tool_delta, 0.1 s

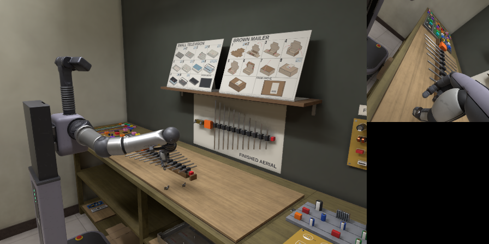R -91 460 1098, 0 100 2, -30 -2 96, 12, tips 13 22 104, 13 56 106, 5 37 62, -8 34 56. Base. Camera 572, 0 22 98, 100 0 0

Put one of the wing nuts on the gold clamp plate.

R497465539502500504499t500500500i500501500m499500500r500500500 B500500500
